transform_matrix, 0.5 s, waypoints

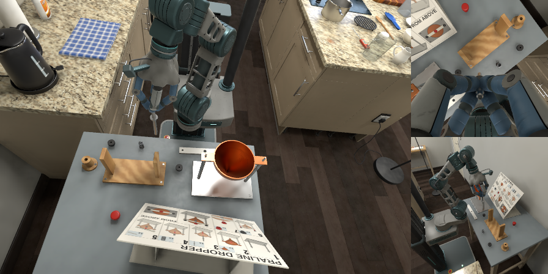R 385 -151 349, 23 -18 -96, -97 -11 -21, 6, tips 0 -12 156, 12 0 156, 0 13 157, -13 0 157. Base. Camera 778 -69 846, -51 12 -85, 0 99 14
matrix: 0.065 -0.971 0.232 0.385 -0.977 -0.109 -0.181 -0.151 0.201 -0.215 -0.956 0.349; gripper: 0.006; thumb: 0.000 -0.012 0.156; index: 0.012 0.000 0.156; middle: 0.000 0.013 0.157; ring: -0.013 0.000 0.157
base: 0.000 0.000 0.000

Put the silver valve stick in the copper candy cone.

matrix: 0.588 -0.756 0.289 0.440 -0.786 -0.618 -0.019 0.017 0.193 -0.216 -0.957 0.381; gripper: 0.000; thumb: 0.000 -0.004 0.152; index: -0.006 0.002 0.145; middle: -0.001 -0.007 0.145; ring: 0.007 0.002 0.144
